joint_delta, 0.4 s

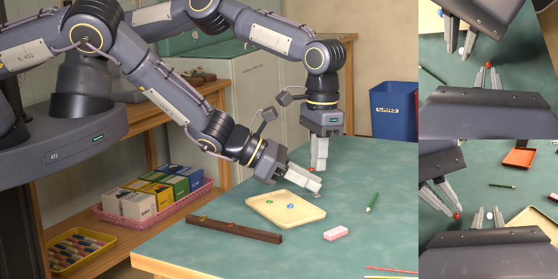R joints -17 82 6 70 23 -28 137, 690 111 806, 79 33 -52, 38 -92 0, 20. L joints 5 77 17 34 -34 76 -123, 670 185 820, -6 -7 -100, -73 68 0, 12. Torso joints 527. Camera 1136 -944 1254, -52 80 -29, 85 52 -8

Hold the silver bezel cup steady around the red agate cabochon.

R501503501497499500500500 L500505501491501506490499
